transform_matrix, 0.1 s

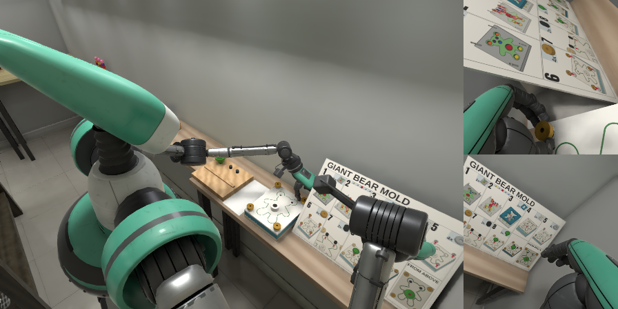R 338 -401 369, 0 0 -100, 100 0 0, 96, tips 15 -12 123, 21 106 124, 4 106 125, -13 107 122, -28 104 102. L 580 -46 67, 0 0 -100, -46 89 0, 21, tips 16 -29 124, 24 -66 125, 6 -66 125, -10 -41 57, -21 -40 52. Base. Camera -12 -479 810, 42 68 -60, 83 -55 -3
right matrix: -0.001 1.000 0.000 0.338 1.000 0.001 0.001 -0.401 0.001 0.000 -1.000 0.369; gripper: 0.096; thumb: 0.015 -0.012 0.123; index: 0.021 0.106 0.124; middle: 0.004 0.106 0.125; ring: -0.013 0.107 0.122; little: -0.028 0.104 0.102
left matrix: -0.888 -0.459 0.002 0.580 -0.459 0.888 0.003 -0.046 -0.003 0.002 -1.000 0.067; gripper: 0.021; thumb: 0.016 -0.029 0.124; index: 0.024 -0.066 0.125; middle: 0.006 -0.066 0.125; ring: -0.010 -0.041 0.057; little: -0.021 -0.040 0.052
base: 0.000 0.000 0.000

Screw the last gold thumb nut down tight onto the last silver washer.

right matrix: -0.001 1.000 0.000 0.338 1.000 0.001 0.001 -0.400 0.001 0.000 -1.000 0.369
left matrix: -0.763 -0.646 0.000 0.580 -0.646 0.763 0.004 -0.047 -0.003 0.002 -1.000 0.067; gripper: 0.023; thumb: 0.016 -0.028 0.124; index: 0.024 -0.067 0.125; ring: -0.010 -0.040 0.058
